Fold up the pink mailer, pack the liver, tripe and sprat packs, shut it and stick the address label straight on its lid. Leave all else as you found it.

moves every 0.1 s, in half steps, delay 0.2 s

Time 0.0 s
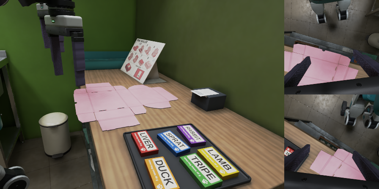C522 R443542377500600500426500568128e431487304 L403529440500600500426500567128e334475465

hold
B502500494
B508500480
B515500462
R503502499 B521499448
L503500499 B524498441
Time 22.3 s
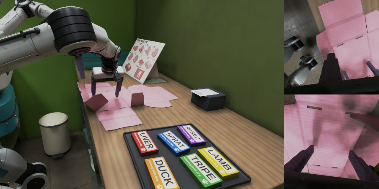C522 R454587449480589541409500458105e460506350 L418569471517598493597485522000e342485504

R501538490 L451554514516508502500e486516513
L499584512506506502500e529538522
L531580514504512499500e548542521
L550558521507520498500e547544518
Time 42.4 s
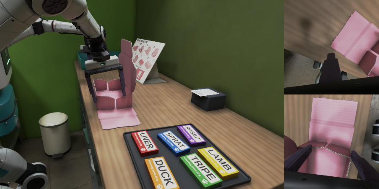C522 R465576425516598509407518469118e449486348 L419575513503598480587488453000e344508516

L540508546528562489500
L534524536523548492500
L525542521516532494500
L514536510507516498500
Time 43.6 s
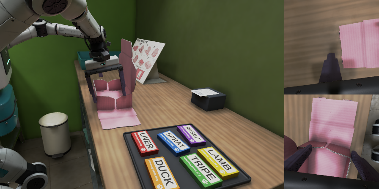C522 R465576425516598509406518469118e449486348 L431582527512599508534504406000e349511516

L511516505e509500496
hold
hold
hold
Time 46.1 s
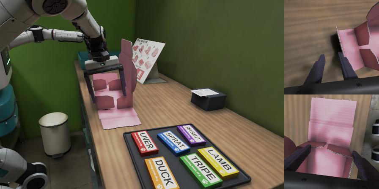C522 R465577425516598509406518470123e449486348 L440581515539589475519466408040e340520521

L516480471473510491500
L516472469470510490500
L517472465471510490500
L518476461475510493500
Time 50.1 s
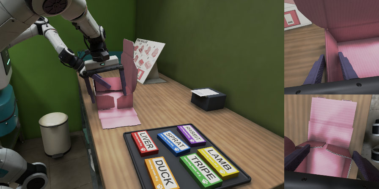C522 R464577425516598509407518469128e449486348 L453583483574564523531499405041e353507512

hold
R496528493
R496518493495500513500
R497508495
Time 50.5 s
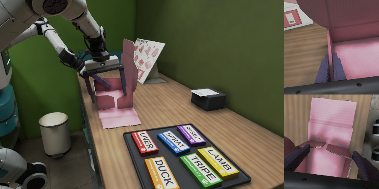C522 R465577425516598509407518469128e449486348 L453583485573564524531500405009e353507513

R497500497
R496492499
R493486504
R491478510
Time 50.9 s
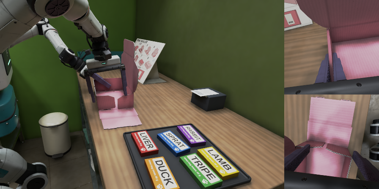C522 R465576425512599507406514469128e449486348 L454583484573564524531500405008e353507513

R492456516
R495436526500502500500
R495440552
R491458568
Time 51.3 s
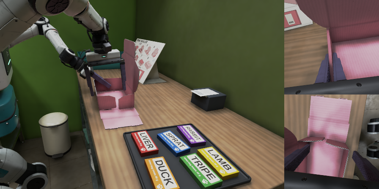C522 R463568428511599507406512469128e448485349 L454583484573564525532500405008e354507512

R492482546
hold
hold
hold
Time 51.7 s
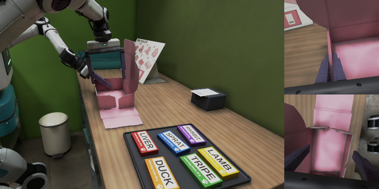C522 R462560438511599507405512470128e445483359 L454583485573564525532500405008e354507512

hold
hold
L499500498
hold
hold
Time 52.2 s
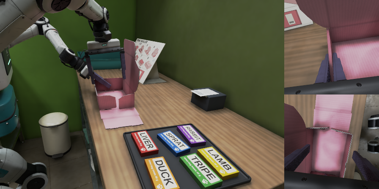C522 R462560438511599507405512470128e445483359 L454583485573564525532500405008e354507512

R499500504502500501460
R495498526515498506460
R489498551528496511460e515512483
R486496560534496513500 L500500500
R486496562534496513460
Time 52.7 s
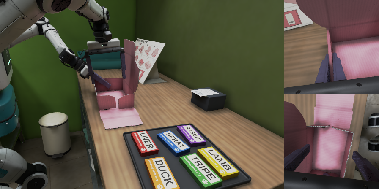C522 R461560440509599512405512470128e446484358 L453583484573564525532500405008e354507512

R490498563530496510460
R493500566527496509460
R496508580519498507460
R498514595511500505460
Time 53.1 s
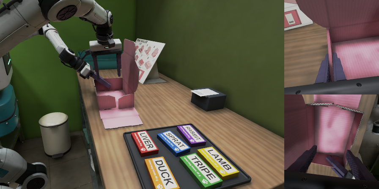C522 R459560452500595533405511470088e450488356 L453583484573564525532500405008e354507512

R500520601506500502460
R504524596504500499470
R501534577502500499500
R496542555
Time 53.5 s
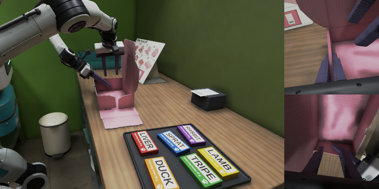C522 R458562473495590544405510470045e450495370 L453583485573564525532500405008e354507512

R497544526
R500544500 L500502500
R502548486 L499510498
R501566482 L495522497
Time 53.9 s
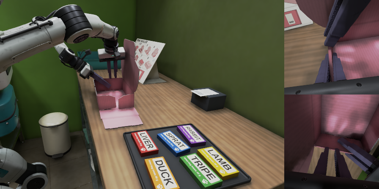C522 R458570486495589545405510470018e448503382 L453583485573564525532500405008e354507512

R501570482 L493532496
L491542496
hold
L491542496
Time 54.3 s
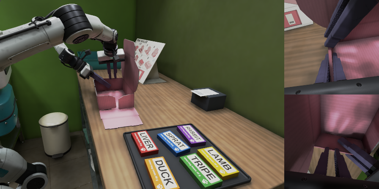C522 R458570486496586551405512472017e450503379 L453583485573563525532500405009e354508513

hold
hold
L491542496
hold
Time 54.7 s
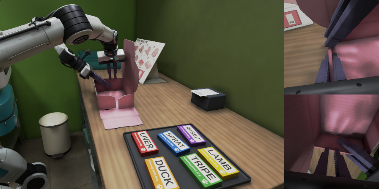C522 R458571486496586551405512472017e451503378 L453583485573563525532500405009e354508513

hold
L491546496
L489550495
L489554495
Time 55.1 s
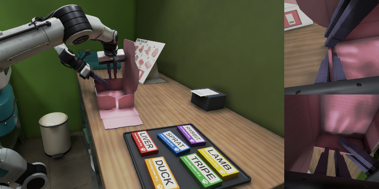C522 R458571486495586551405512472017e451503378 L453583485573563525532500405009e354508513

L487558495e509524504
hold
hold
hold
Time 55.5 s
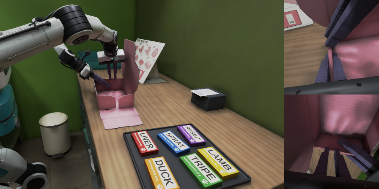C522 R458571486496586551405512472017e451503378 L453583485574563525532500405009e354508513

hold
R500568484 L487560495
R501572482 L487562495
L485564494
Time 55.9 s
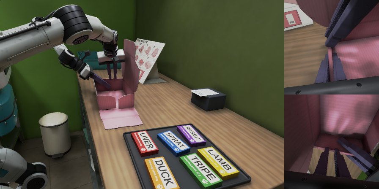C522 R458571485496586551405512472017e451503378 L453584485574563526532500405009e354508513

hold
hold
hold
R494530474482496497523 L489550495
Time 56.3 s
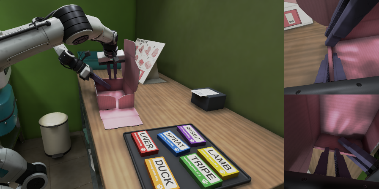C522 R458571485496586551405512472017e451503378 L453585484573563526532501405010e355509513

R490488460482494497500 L491544496
R490448458488488497500 L491536496
R500422451494482492500 L492530500
R512458429490470489500 L486530515
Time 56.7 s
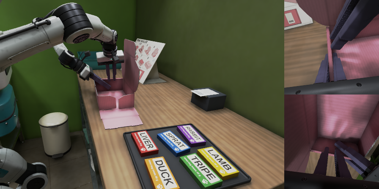C522 R456572481495589545405510469018e450501377 L453585484573563525532500405009e354509513

R522492415487460486500 L481530532
R528512410485456486500 L477530548e460530525
R528516410486454484500 L479532550e460532525
R530516409486454484500 L483540535
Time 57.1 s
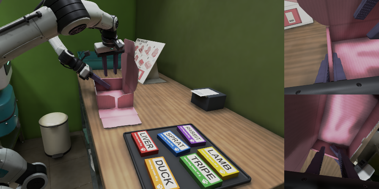C522 R458561468493591540413514453040e452496366 L452585486574563524531499405009e351510515

R530516409486456484500 L487550519
R532518409486456484500 L489552512
R531516411486454484500
R533516412485454486500
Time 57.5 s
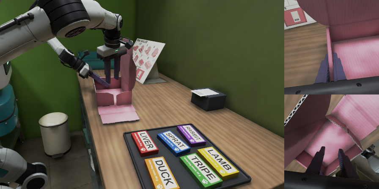C522 R464563445494596527440518422040e456497353 L450585492574563524531499405009e345512517

R533516412483456485500e499500448
R533514412484456483500
R533514412486454484500
R533514412485454486500
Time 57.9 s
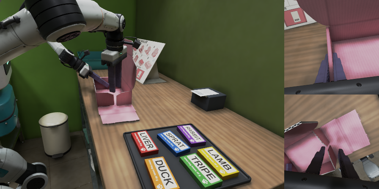C522 R471566424498599515472514405040e457498341 L450585492574563524531499405009e345512517

R533514412486456484500
R533518414486456484500
R531530419485458486500
R524556446488470491500e496522462
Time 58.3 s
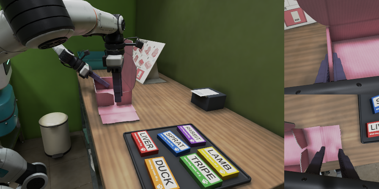C522 R478568404507600507508506401040e456500327 L450585492574563524531499405009e345512517

R512576476493484494500e503522482
R505554495
R503520503498498499500
L489552512
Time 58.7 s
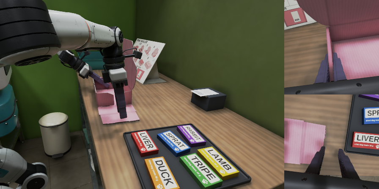C522 R482579390514599502531497405040e455505317 L450585492574563524532499405009e345512517

hold
hold
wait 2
R504504507
hold
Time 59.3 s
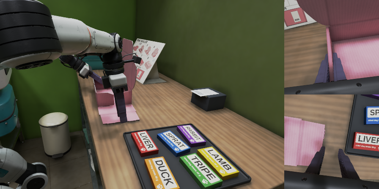C522 R482581390515599501532496405040e455506317 L450585492574563524532499405009e345512517

hold
hold
R507522498 L492552506
R508540494499496502500 L494552500
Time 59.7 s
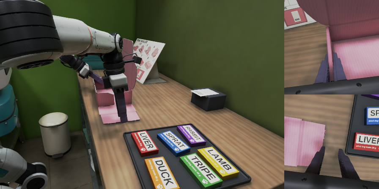C522 R483582391515599501532496405040e455506318 L450585492574563524532499405009e345512517

R507542496
R503534505 L494552500
R499522512
R497508518501500498500
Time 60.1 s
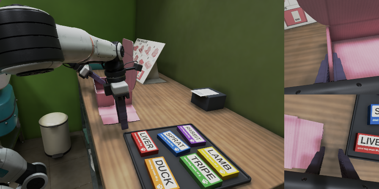C522 R483588390514599502534497406040e456509317 L450585492573563525532500405009e346512517

R500492516503500497500
R501480513505500495500
R500472515510498494500
R497470518516496494500
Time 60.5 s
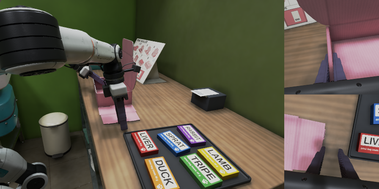C522 R483589391516599502533497406039e457509318 L450585492573563525532500405009e346512517

R498470524526494494500
R497472528532494498500
R496474532535492501500
R495480536535490501500
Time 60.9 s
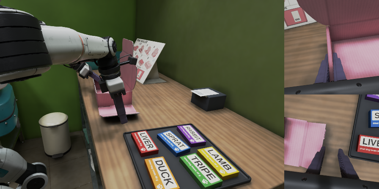C522 R482582393520597516536508407039e454510311 L450585492573563525532500405009e346512517

R492494537528492503500
R492510539519494505500e496510491
R490524539515494506500e501504502
R491532535511494505500e505512503
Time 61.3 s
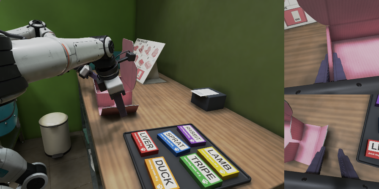C522 R481577399518591538541528413039e450516302 L450585492573563525532500405009e346512517

R494526530509496504500e507510506
R494520530509498504500
R494500531517494506500
R494478531527490509500
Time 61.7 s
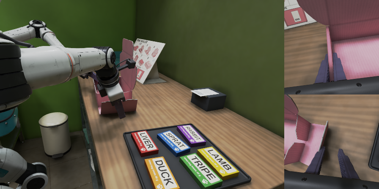C522 R479583405514588546542537417039e451517302 L450585492573563525532500405009e346512517

R493472533528490511500
R492472539526490511500
R491476543525492508500
R490480545521492507500
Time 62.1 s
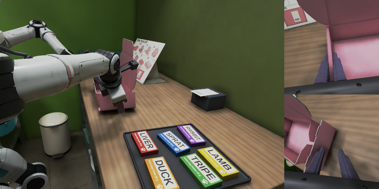C522 R477578412505578562544554428040e450521299 L450585492573563525532500405009e346512517

R490486547519494507500
R487490550517494506500
R487494548511496505500
R485496548505496503500
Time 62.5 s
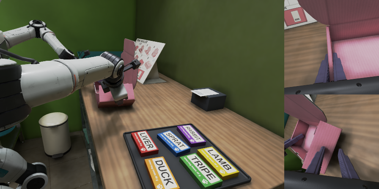C522 R474573421497567574544567441040e451523300 L450585492573563525532500405009e346512517

R482500547502498501500
R476502543e513482528
R471506538496500501500e512474532
R472508534492502500500
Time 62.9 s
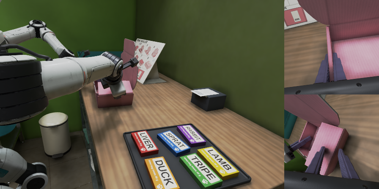C522 R470571431495563577544571445040e454522306 L450585492573563525532500405009e346512517

R484514523481504495500
R495520511470508490500
R500522506464512488500
R502522507464512487500
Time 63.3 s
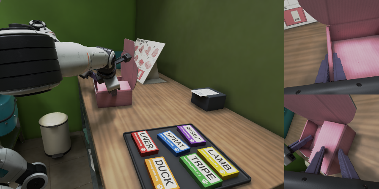C522 R466571436499570572545565438040e457515313 L450585492573564525532500405009e346512517

R507524506465512483500
R509526506468514479500e490440578
R509528506471514478500e485442581
R509528506471514478500
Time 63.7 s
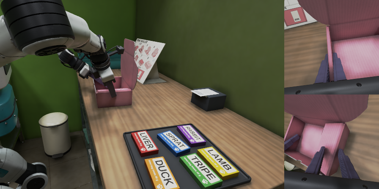C522 R465574437514584552544542421040e457503327 L450585492573564525532500405009e346512517

R511528505475514477500
R513528505480512472500
R515526504485512469500
R516522502490512466500
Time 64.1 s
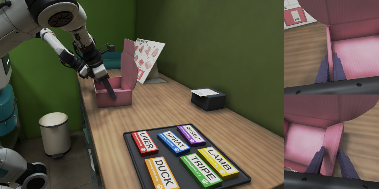C522 R466578438534588533541518410040e453491345 L450585492573564525532500405009e346512517

R518520496495510466500e484496560
R520516495501508465500e496512547
R522512493505506464500e498514541
R520508493507504467500e494510540
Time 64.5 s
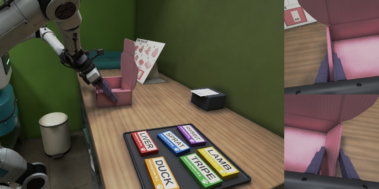C522 R468581437555580525537504407040e449488360 L450585492573564525532500405009e346512517

R514504495505502481500
R506504500502502494500
hold
hold
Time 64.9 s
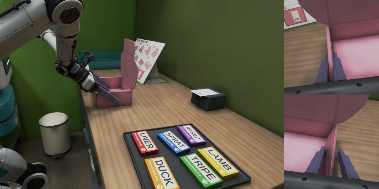C522 R471582436572564527534501406040e448490367 L450585492573564525532500405009e346512517

R503504503498500501460 L498540501499500502517
L500528500
R503504503500500500500 L504516501
R504504501 L506506500
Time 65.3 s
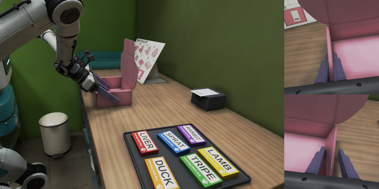C522 R471583436572564526534500406040e448490367 L450585492573564525532500405009e346512517

L508494502
L506472500500500500500e500476494
L494444498497500510500e489446485
L485418496493498519500e479426478
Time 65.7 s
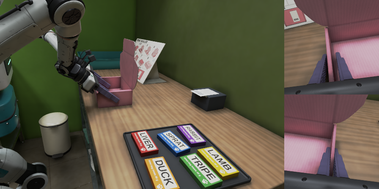C522 R472583436572564526534500406009e448490367 L451584492572565524532500405026e347512517

L482414489488494522500e482432475
L485432486482490520500e496450476
L493458480474478520500
L498478477468468519500
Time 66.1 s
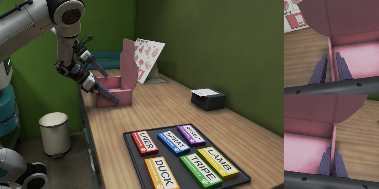C522 R471583436572564526534500406009e448490368 L448567490563575522535498406026e343499513

L501490473465462516500
L501496471463460515500
L504496470463458515500
L506496470463458515500
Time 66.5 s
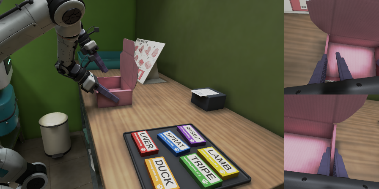C522 R472583436572564526534500406009e448490368 L448562486549585516554484418026e348494508

L505496472463460513500
L505494472465460514500
L504496470465460514500
L506494469463460513500
